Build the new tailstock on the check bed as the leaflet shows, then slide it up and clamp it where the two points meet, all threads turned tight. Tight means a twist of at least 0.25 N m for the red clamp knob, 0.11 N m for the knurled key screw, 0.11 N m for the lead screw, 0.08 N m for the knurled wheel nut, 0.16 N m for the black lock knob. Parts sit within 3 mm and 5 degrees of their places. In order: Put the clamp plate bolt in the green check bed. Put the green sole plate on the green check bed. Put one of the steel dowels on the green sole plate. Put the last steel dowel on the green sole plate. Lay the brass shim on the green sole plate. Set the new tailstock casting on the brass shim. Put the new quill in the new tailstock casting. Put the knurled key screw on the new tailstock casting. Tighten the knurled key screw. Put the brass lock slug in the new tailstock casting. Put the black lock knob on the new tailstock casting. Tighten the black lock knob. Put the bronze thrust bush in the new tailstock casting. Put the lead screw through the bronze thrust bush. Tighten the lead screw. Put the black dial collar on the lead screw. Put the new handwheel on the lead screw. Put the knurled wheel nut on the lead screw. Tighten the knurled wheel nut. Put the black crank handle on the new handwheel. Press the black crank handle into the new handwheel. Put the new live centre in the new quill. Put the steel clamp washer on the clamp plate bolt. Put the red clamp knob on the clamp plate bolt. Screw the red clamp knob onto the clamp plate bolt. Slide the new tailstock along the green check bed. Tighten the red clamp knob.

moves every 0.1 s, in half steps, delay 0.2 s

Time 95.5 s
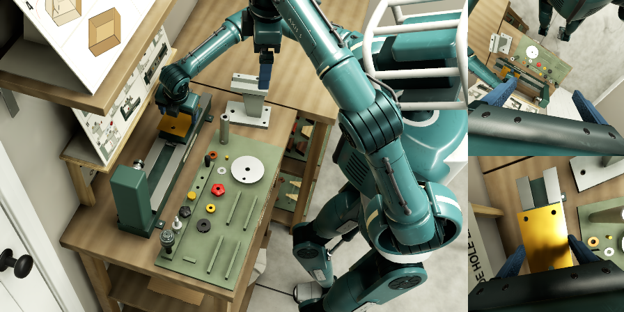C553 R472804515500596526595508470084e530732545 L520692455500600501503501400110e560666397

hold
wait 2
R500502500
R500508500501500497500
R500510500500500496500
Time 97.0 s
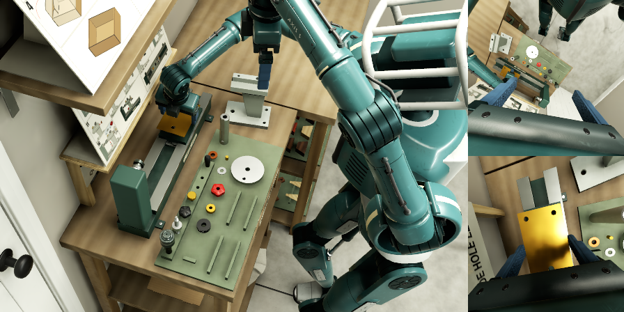C553 R472804515499596527595509470083e530732545 L520692455500600501503501400110e560666397

R500500500500500500500
R500498500501500502500
hold
hold
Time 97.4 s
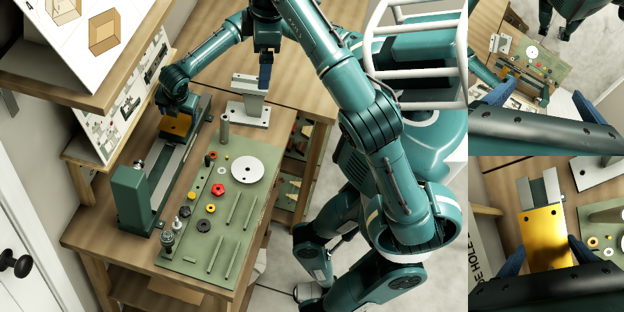C553 R472804515501596527595508470083e529732545 L520692455500600501503501400110e560666397

hold
R500500500
hold
R500504500
R502508499499500498500
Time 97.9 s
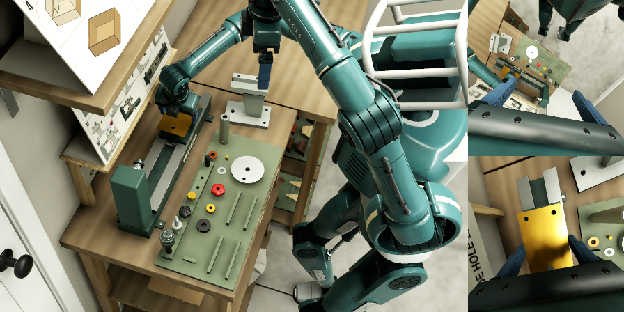C553 R472804515500596527595508470083e530732545 L520692455500600501503501400110e560666397

R500500500500500500500
hold
hold
hold
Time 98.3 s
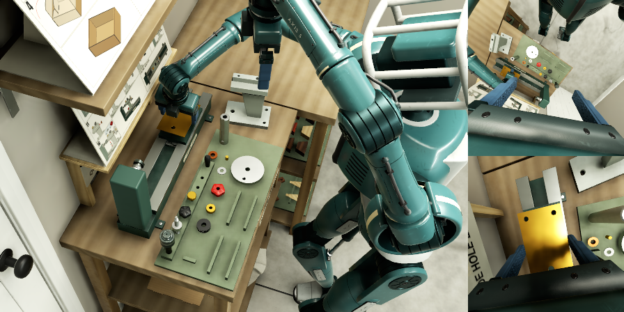C553 R472804515500596527595508470083e529732545 L520692455500600501503500400110e560666397

hold
hold
R503492501501500502500
R503486503502498504500
hold
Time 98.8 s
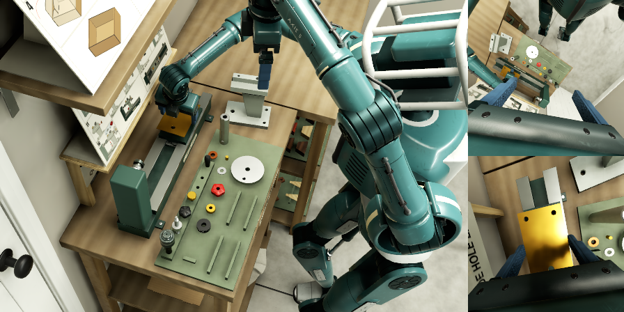C553 R472804515500596527595508470083e530732545 L520692455500600501503501400110e560666397

hold
hold
hold
R500502500505502498500
R502506499514504496500
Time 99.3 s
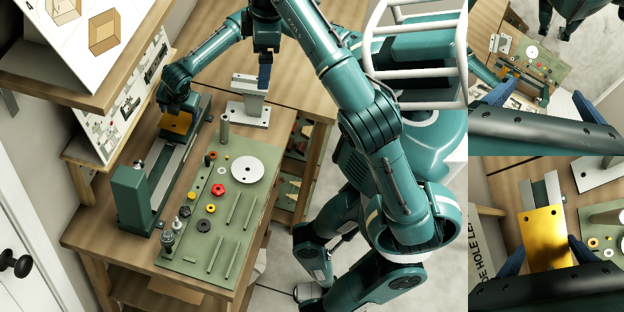C553 R472803515499596527595509471083e530731546 L520692455500600501503501400110e560666397

R501508497511502495500
R500508500505500496500
R500512500500500496500
R500498500500500500500
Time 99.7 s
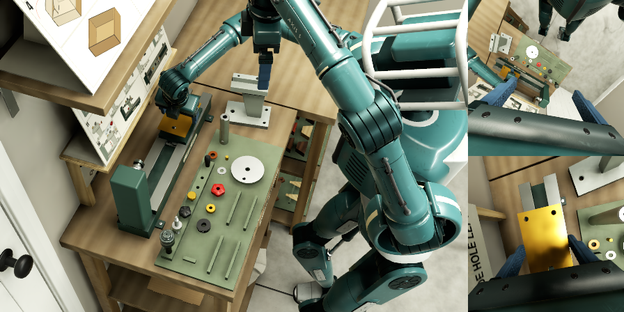C553 R472804515502594534595509470083e528732543 L520692455500600501503501400110e560666397

hold
R500496500501500502500
hold
hold
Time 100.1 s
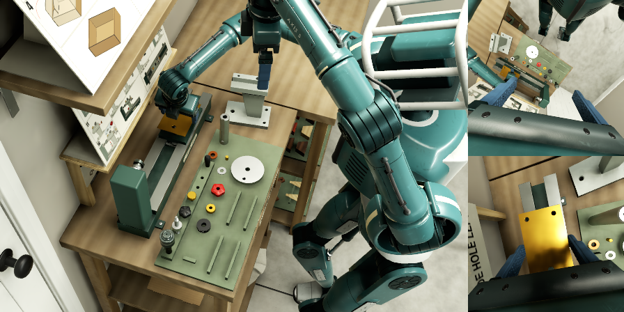C553 R472804515502594534595508470083e528732542 L520692455500600501503501400110e560666397

hold
R500500500
R500504500
R501508502501500497500
R500510500500500496500
R500514500500500496500
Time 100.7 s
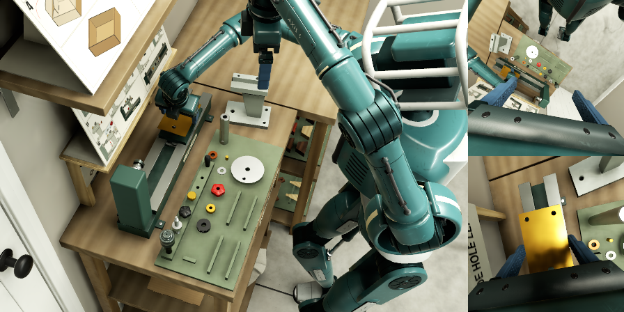C553 R472804515502594534595509470083e528732542 L520692455500600501503501400110e560666397

R500500500501500502500
hold
hold
hold
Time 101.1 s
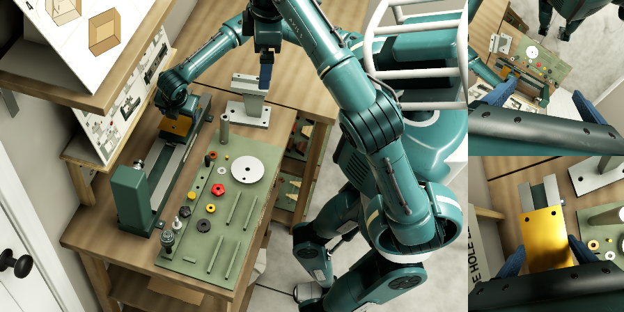C553 R472804515503594534595507470083e528732542 L521692455500600501503501400110e560666397

hold
hold
R500502500
R500506500499500498500
R500512500498500496500
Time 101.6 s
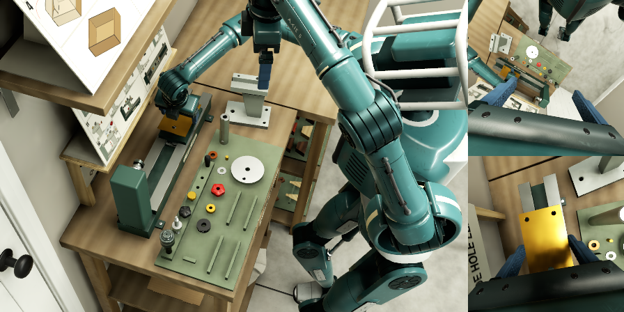C553 R472804515503594534595508470083e528732542 L520692455500600501503501400110e560666397

R500500500500500500500
hold
R498500501501500502500
hold
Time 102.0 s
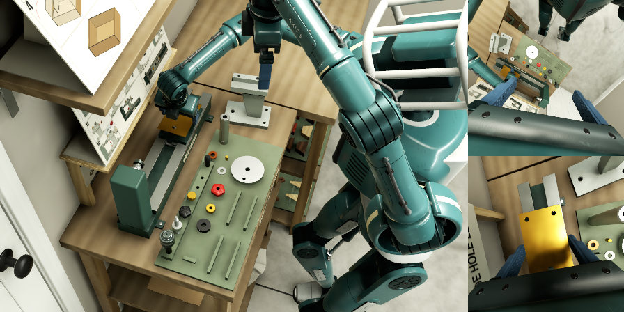C553 R472804515503594534595507470083e528733542 L520692455500600501503500400110e560666397

R500500500
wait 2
R500504500
R500508500499500498500
R500514500498500496500
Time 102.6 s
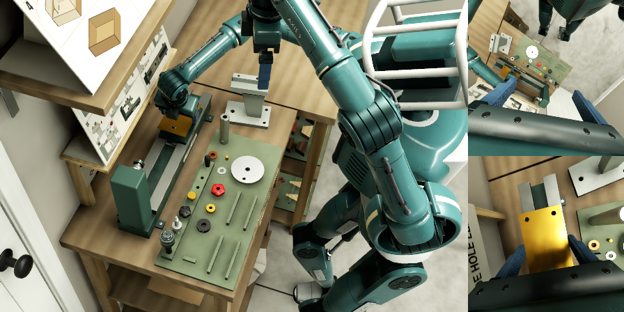C553 R472804515503594534595508470083e528733542 L520692455500600501503501400110e560666397

R498500501500500500500
R500500500
R500500500501500502500
hold
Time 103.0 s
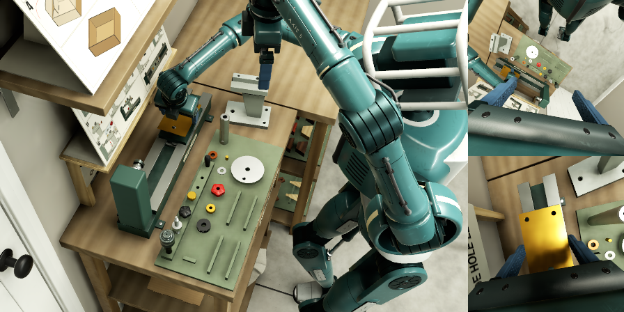C553 R472804515504594534595507470083e528733542 L520692455500600501503501400110e560666397

hold
hold
hold
R498494501502498504500
R499488503
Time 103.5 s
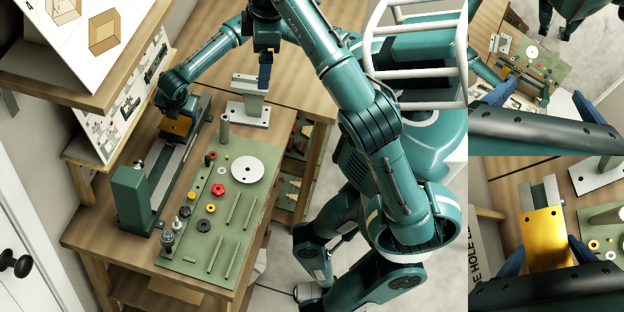C553 R472804515503594534595508470083e528733542 L520692455500600501503501400110e560666397

R499488503499500503500
hold
hold
hold
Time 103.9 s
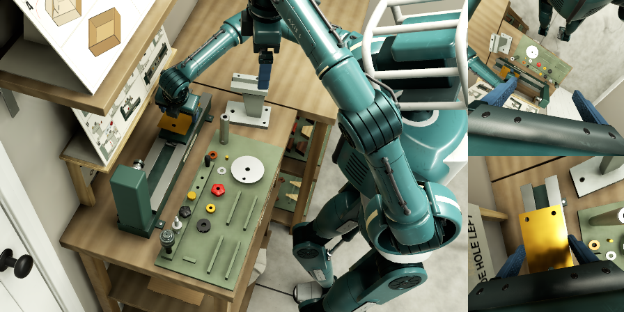C553 R472803516501594534595510471083e528732543 L520692455500600501503501400110e560666397

R500502500502500499500
R500506500504500498500
R500508500505500498500
R500510500505500496500
R499510498505500496500
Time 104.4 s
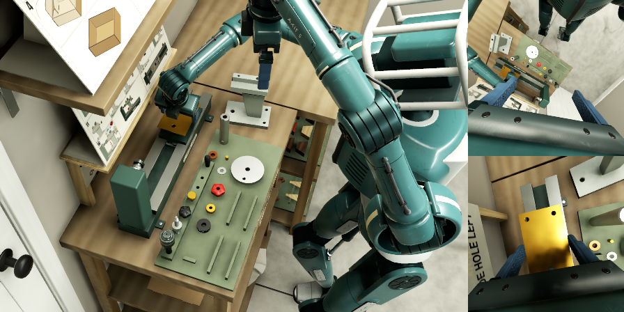C553 R472803516502593536595509471083e528732542 L520692455500600501503500400110e560666397

R499512498505500498500
R500500500498500501500
hold
hold
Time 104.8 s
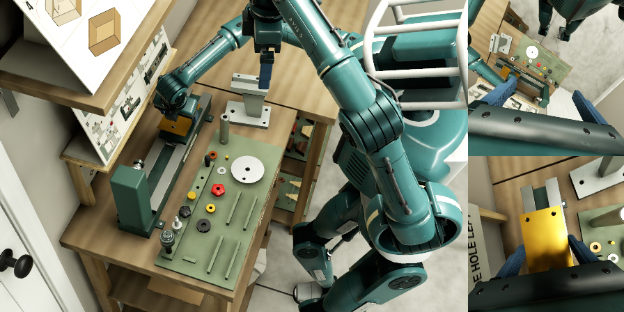C553 R472804516504592539595508471083e526733540 L521692455500600501503501400110e560666398

hold
hold
hold
hold
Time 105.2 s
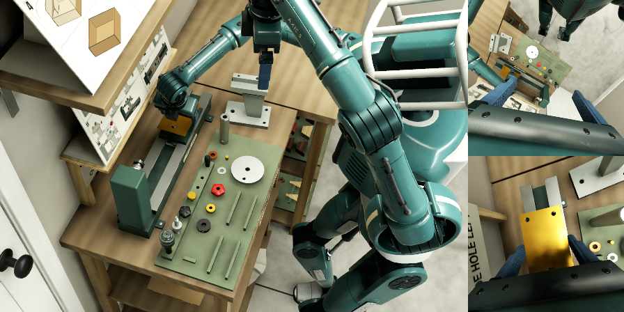C553 R472804516503593537595508471083e527733541 L520692455500600501503501400110e560666397

R499506498
R497510499499500498500
R500500500500500500500
hold
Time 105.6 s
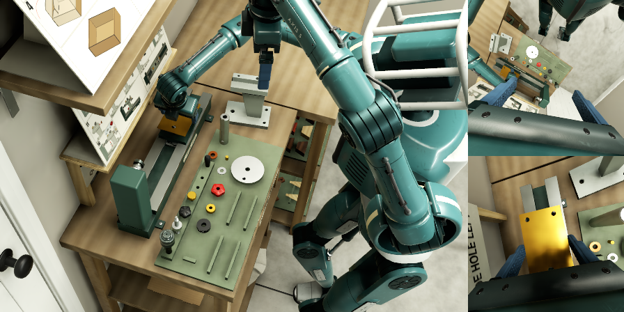C553 R472804516504593537595508471083e527733541 L521692455500600501503501400110e560666397

hold
hold
hold
hold
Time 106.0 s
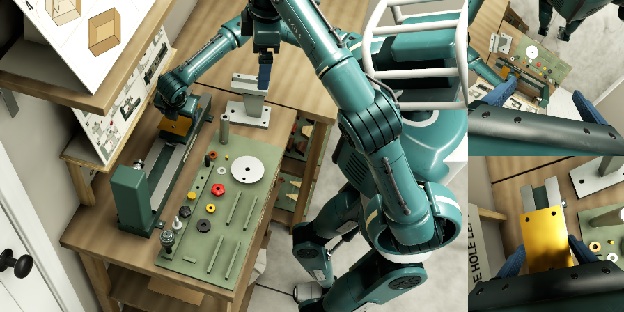C553 R472804516504593537595508471083e527733541 L520692455500600501503501400110e560666397

R500492500501498502500
R500486500503498503500
R500488500
hold
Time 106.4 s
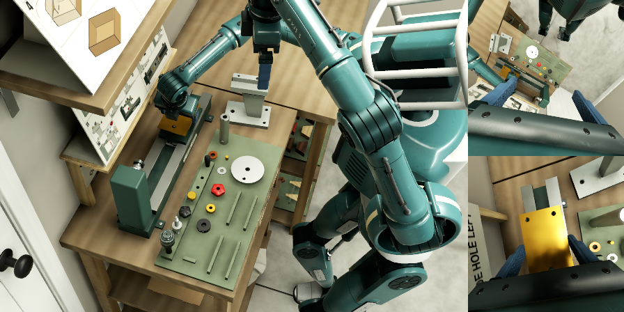C553 R472803516502593538595509472083e527733541 L520692455500600501503501400110e560666397

R499498498502500499500
hold
hold
R503498507505504498500
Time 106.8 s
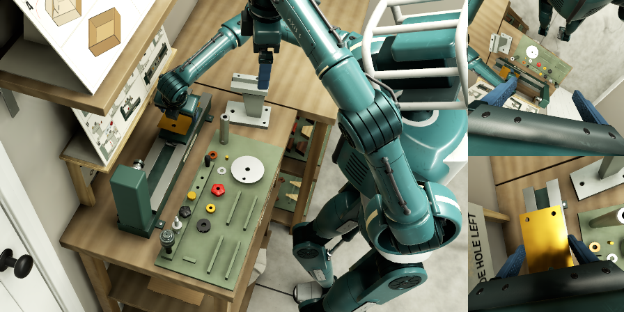C553 R472802516502592539595510472083e527732541 L520692455500600501503500400110e560666397

R506498513513508494500
hold
R501498502
hold
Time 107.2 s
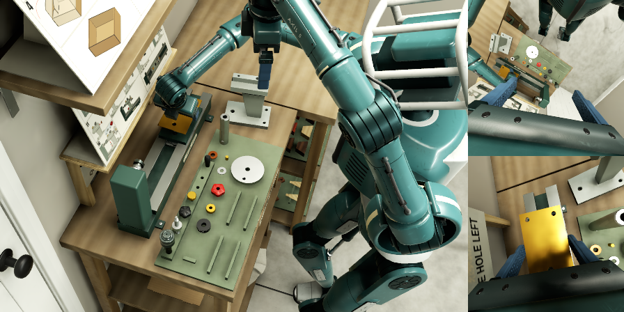C553 R473802517506589544595509469083e526732539 L520692455500600500503500400110e560666397

hold
R502500499
R502504499502500499500
R500508500
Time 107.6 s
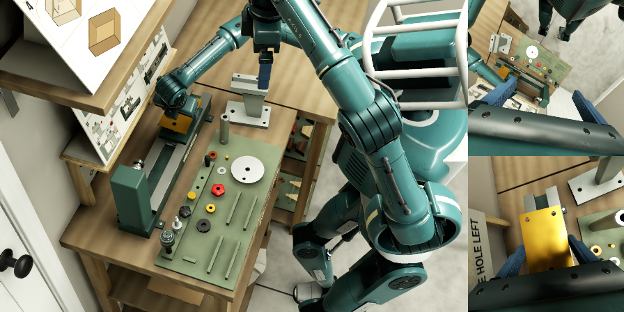C553 R473802517506589544595509469083e526732539 L520692455500600501503500400110e560666397

R500512500499500498500
R500512500499500498500
R500510500
R500510500501500497500
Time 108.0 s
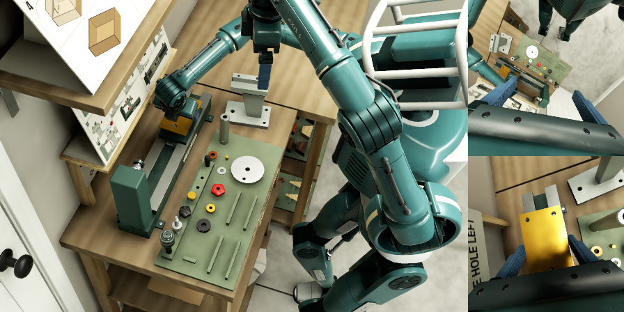C553 R473804517507589545595508469083e526733538 L520692455500600501503501400110e560666397

R500510500
R500510500499500498500
R500510500499500498500
R500510500498500496500
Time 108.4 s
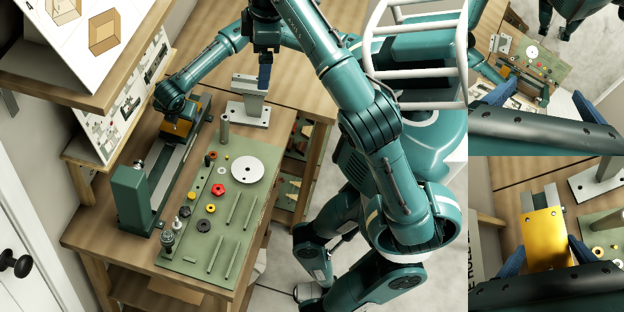C553 R473807517508589545595507469083e525735537 L520692455500600501503501400110e560666397

R499510498499500494500
R499510498499500494500
R500510500498500496500
R500510500498500496500
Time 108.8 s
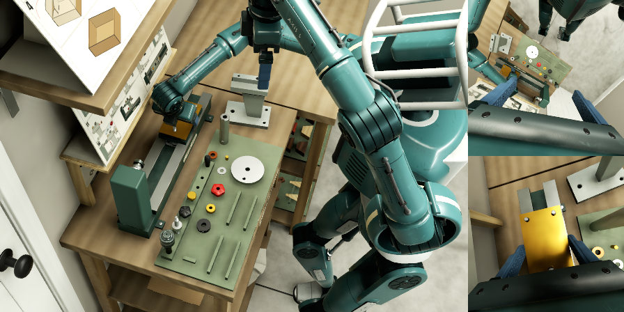C553 R473809517512589544595503469083e524736536 L520692455500600501503501400110e560666397

R500506500498500496500
R500504500
hold
R500500500
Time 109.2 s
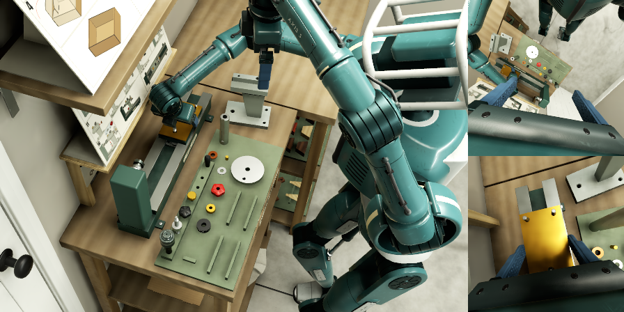C553 R473810517514589543595500469083e524738535 L520692455500600501503501400110e560666397

hold
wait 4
R500500500501500502511
hold
hold
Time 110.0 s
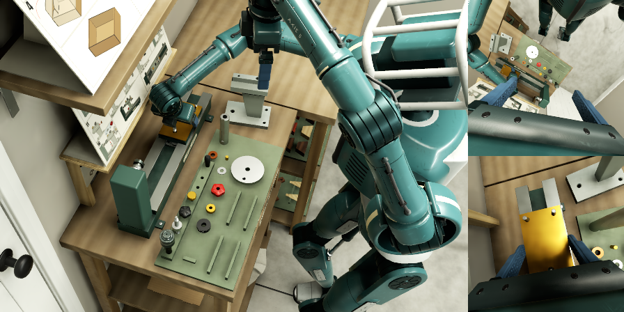C553 R473810517514589543595500469083e524738535 L520692455500600501503501400110e560666397

hold
R502498499
R504488498
R508474499500498500460
R511464500497486503460
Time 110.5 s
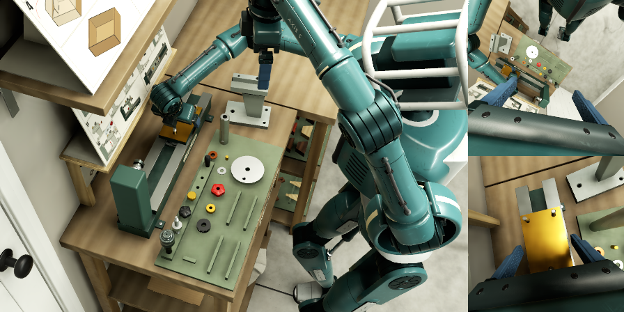C553 R473810517514589543595501469094e524738535 L520692455500600501503501400110e560666397

R511460506494472505460
R509460520491454509465
R510466537490436511500
R511472554493430514500
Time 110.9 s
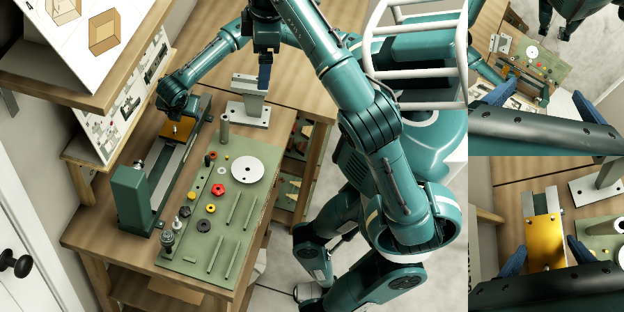C553 R475803517507590542598502480076e527733541 L520692455500600501503501400110e560666397

R512474567498430516500e590482589
R511478578501428517500
R510482585506430519500
R510484592514432522500
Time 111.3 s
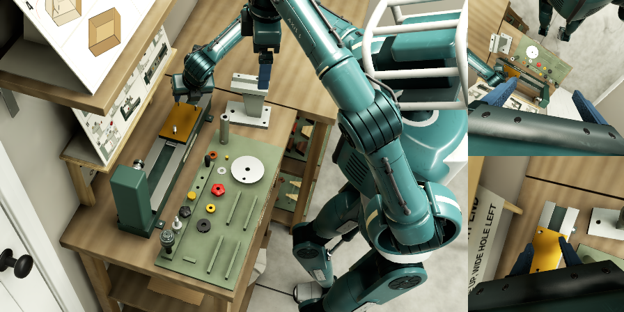C553 R477796529477591533595513530050e544729560 L520692455500600501503501400110e560666397

R508488597520436524500
R505490599525438526500
R505490599527440527500
R505490599533444529500
